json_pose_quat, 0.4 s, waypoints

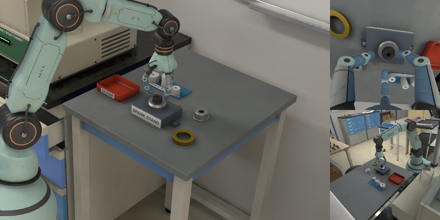R 429 -179 101, 1 0 -100, 41 91 0, 56, tips 0 -35 146, 31 18 147, -31 18 146. Base. Camera -867 -1190 1058, 67 51 -53, 64 -77 6
{"arm": {"position": [0.429, -0.179, 0.101], "rotation": [0.003, 0.211, 0.978, 0.000], "gripper": 0.056, "thumb": [0.000, -0.035, 0.146], "index": [0.031, 0.018, 0.147], "middle": [-0.031, 0.018, 0.146]}, "base": [0.000, 0.000, 0.000]}

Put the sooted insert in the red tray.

{"arm": {"position": [0.422, -0.170, 0.078], "rotation": [-0.001, 0.226, 0.974, 0.002], "thumb": [0.000, -0.036, 0.146]}}
